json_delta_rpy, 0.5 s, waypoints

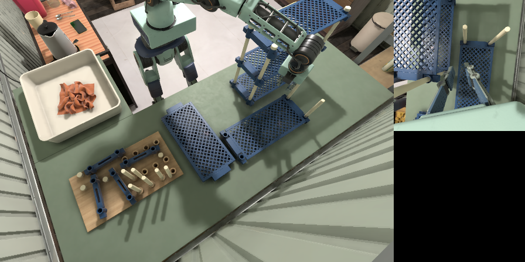R 642 286 1039, -12 32 -94, 94 33 -1, 30. Base. Camera 887 -343 1738, -34 23 -91, 54 84 1

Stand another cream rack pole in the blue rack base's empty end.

{"arm": {"position": {"x": -0.4, "y": 0.9, "z": 0.1}, "rotation": {"roll": -0.1, "pitch": 0.0, "yaw": 0.0}}, "base": {"forward": -1.0, "left": -53.2, "turn_left": 0.0}}
